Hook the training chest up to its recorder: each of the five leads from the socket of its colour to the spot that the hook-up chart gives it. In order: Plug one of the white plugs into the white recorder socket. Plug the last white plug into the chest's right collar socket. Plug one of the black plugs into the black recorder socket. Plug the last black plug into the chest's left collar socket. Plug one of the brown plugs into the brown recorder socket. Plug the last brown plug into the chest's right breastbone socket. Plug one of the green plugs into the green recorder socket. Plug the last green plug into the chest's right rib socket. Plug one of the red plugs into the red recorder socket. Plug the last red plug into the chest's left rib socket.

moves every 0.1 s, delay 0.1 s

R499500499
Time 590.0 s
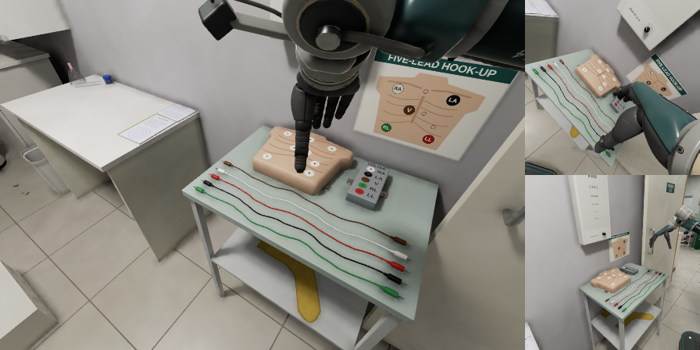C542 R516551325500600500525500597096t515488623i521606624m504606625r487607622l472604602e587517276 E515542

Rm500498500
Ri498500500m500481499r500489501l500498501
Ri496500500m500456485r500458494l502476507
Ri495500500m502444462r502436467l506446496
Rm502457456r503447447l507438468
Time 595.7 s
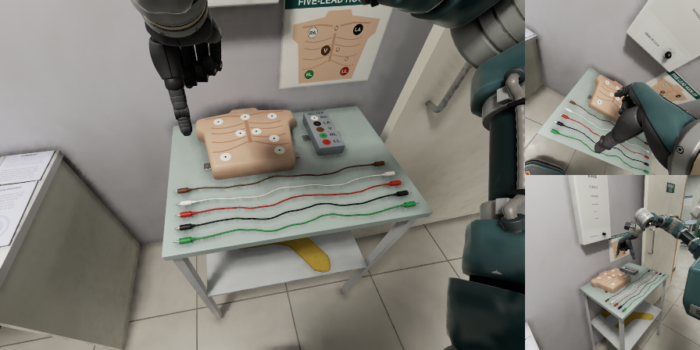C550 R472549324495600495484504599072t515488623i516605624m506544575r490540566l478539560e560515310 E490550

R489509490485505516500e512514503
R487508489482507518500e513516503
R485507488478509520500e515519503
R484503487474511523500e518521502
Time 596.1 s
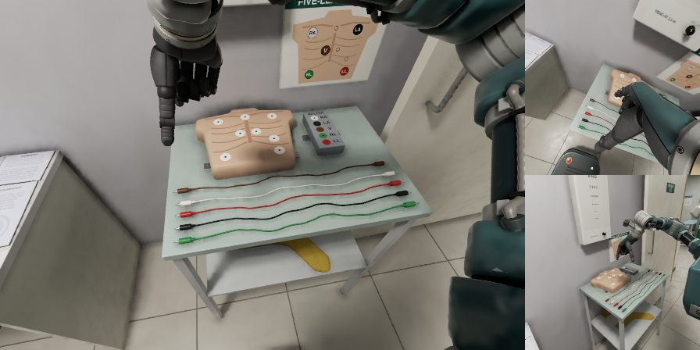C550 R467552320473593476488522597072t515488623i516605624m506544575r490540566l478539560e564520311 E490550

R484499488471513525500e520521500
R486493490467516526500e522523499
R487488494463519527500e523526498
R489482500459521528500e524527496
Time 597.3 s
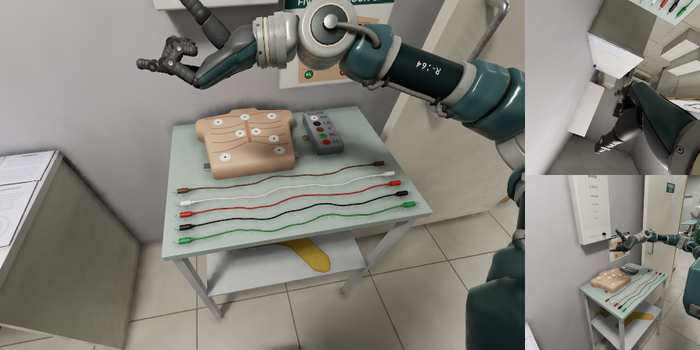C550 R467528342418447523443580479072t515488623i516605624m506544575r490540566l478539560e593550302 E490550

R568523567444531534500
R576534562448532535500
R581543552452533534500
R582549541458534533500e519512475
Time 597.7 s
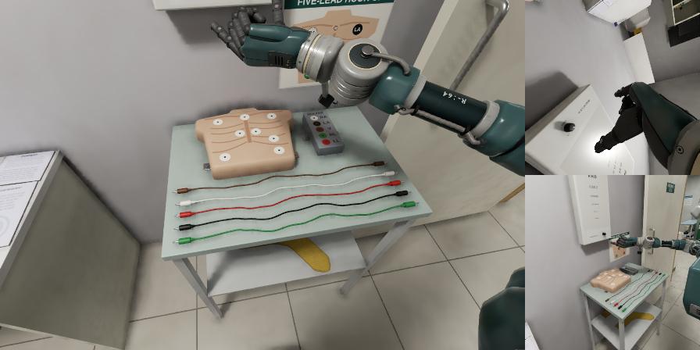C550 R497538373469467589405516473072t515488623i516605624m506544575r490540566l478539560e603557292 E490550

R581550528464535530500
R577548516469535526500
R572545505474534521500
R565541495478532516500
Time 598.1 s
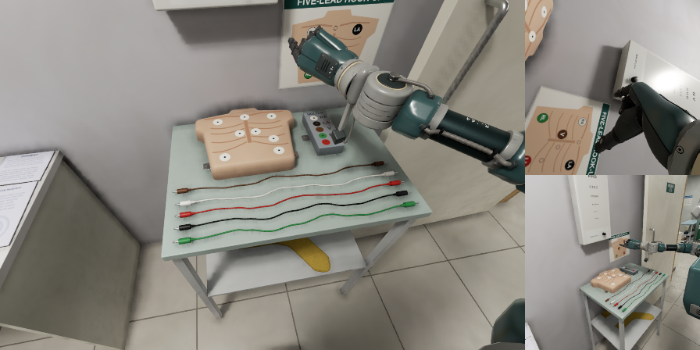C550 R534561387522519596408471526072t515488623i516605624m506544575r490540566l478539560e609561283 E490550

R558536488481530512500
R551530483483528508500
R545526479484526505500e505502491
R538521476486523503500e503504493
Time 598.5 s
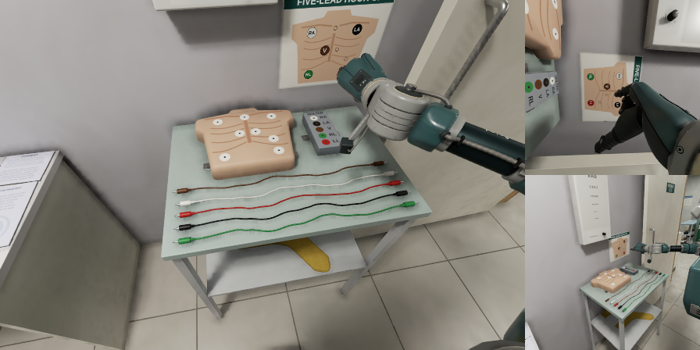C550 R561579382552551569436469571072t515488623i516605624m506544575r490540566l478539560e613561277 E490550

R532518475487520501500
R527514475488517500500
R523512475489515499500
R519509476490513499500
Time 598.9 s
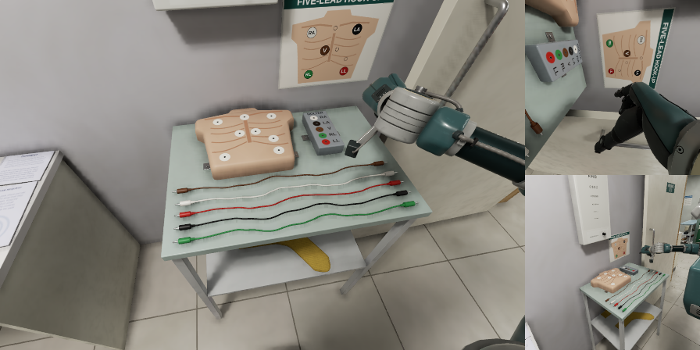C550 R577588371566564540462483591072t515488623i516605624m506544575r490540566l478539560e615561273 E490550

R515507479491511499500
R512505482492509499500
R509504486494507499500
R506503489496505499500e500505498
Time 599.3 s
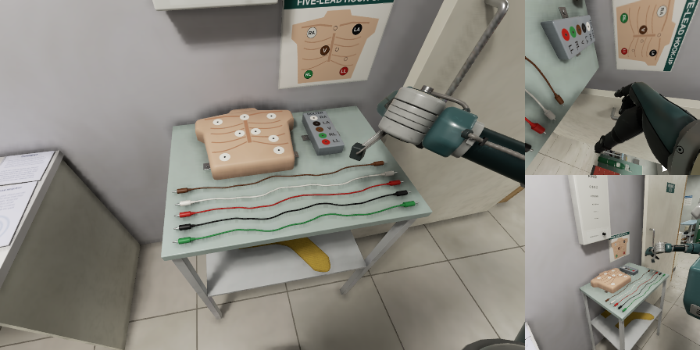C550 R584592361572567519478496597072t515488623i516605624m506544575r490540566l478539560e615560272 E490550

R502501493498503499500e500505499
R500500496499502500500e500501500
hold
R499499499500500500500
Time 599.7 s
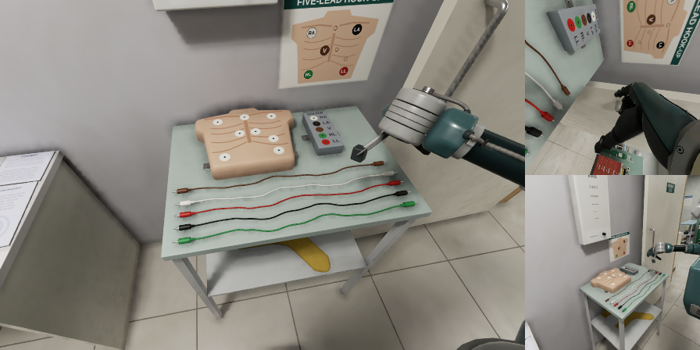C550 R586593358573567513483500599072t515488623i516605624m506544575r490540566l478539560e615561272 E490550

hold
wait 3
R499499498
hold
hold
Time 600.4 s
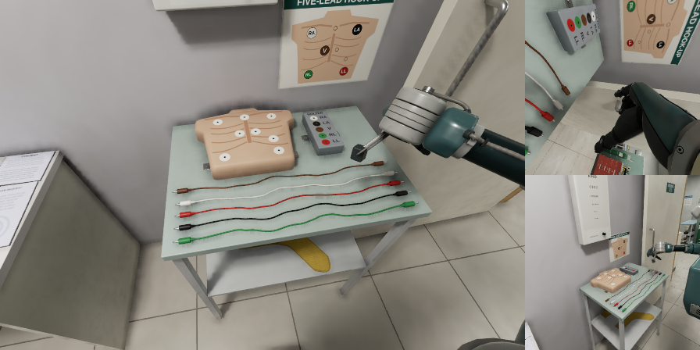C550 R586593358573567513483500599072t515488623i516605624m506544575r490540566l478539560e615561272 E490550

hold
R499505499t500504501i499496501
R498514498t500510501i499491501
R498527497t500511501i500489501
R498536496t500513500i500487500
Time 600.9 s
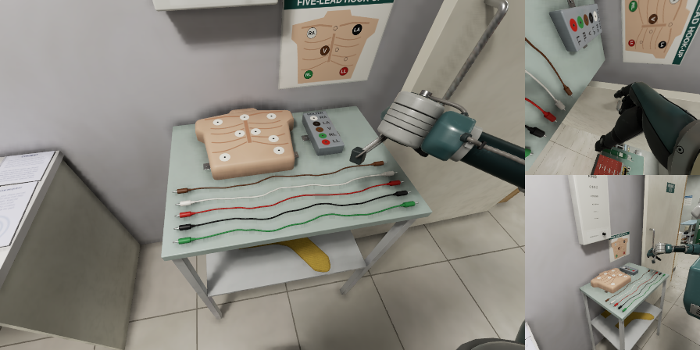C550 R586595358573567513483500599066t515492624i515601625m506544575r490540566l478539560e615562272 E490550

R498540496t500512500i500487500
R498538496t500513500i500487500
R499529497t500514500i500487500
R499518498t500513500i500488500
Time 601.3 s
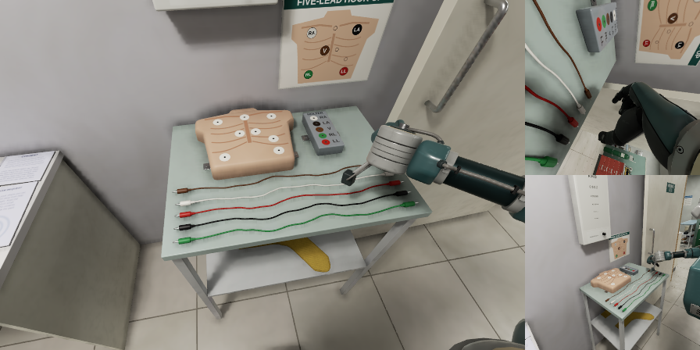C550 R585611356573567513483500599042t515507624i515584625m506544575r490540566l478539560e615566271 E490550

R499508499t500511500i500488500
R499503499t500509500i500488500
R499501499t500508500i500490500
Rt500509500i500495500
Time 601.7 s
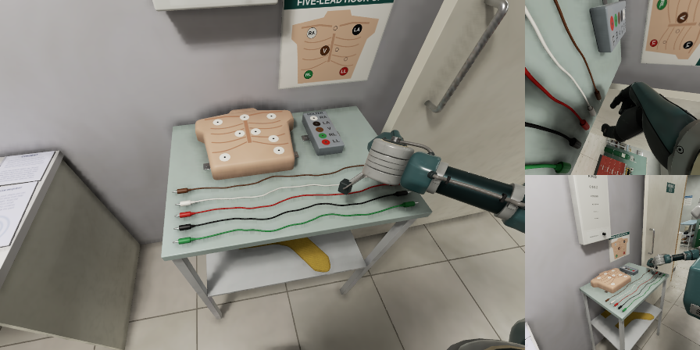C550 R585617356573567513483500599021t515521624i515570625m506544575r490540566l478539560e615567271 E490550

Rt500503499i500495499m500500499
Rt501520494i503479493m500500497r500501498l501500498
Rt500502500i500499500m500499500r500501500l501500500
Rt501513497i502490497m500500499r500501499l500500499
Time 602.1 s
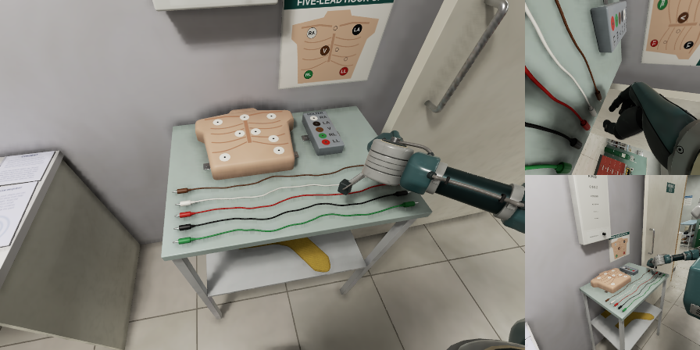C550 R585617356573567513483500598006t515531623i516560624m506544573r490540566l479539560e615567272 E490550

Rt499492503i498511504m500500502r500500501l500500501
Rt500495502i499507502m500500501
R499500499t499492502
R499505499
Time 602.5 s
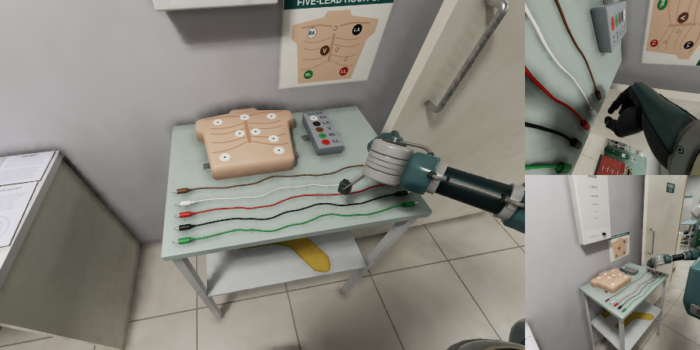C550 R585617356573567513483500598003t515533624i516560625m506544574r490540566l479539560e615567272 E490550

R499511498
R499514499
R499514499500499500500
R499514499
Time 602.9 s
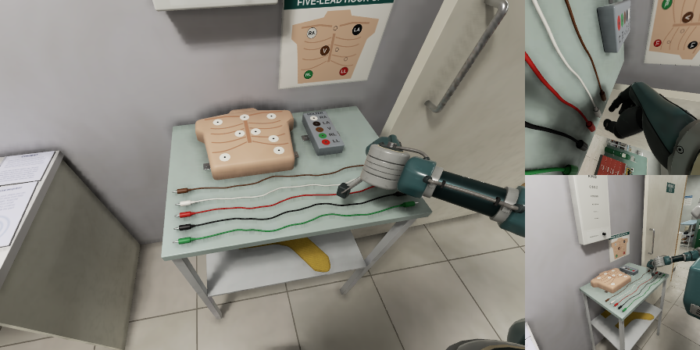C550 R585622356573567513483500598008t515530624i516563625m506543575r490540566l479539560e614569272 E490550

R500513499
R500511499
R499508499t500502500i500498500
R499504499t500505500i500495500
